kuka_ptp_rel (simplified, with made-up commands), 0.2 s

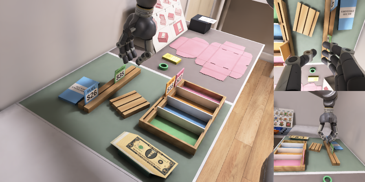R joints 34 36 23 73 -36 81 -29, 688 -210 144, 9 0 -100, 99 -8 9, 16, tips 0 -21 176, 30 18 178, 0 19 178, -30 19 178. Torso joints 598. Camera 330 522 602, 33 -73 -60, -87 -48 10

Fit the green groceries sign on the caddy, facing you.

PTP_REL {A1 -3.44, A2 6.04, A3 -0.93, A4 -7.63, A5 -2.26, A6 1.94, A7 1.15}
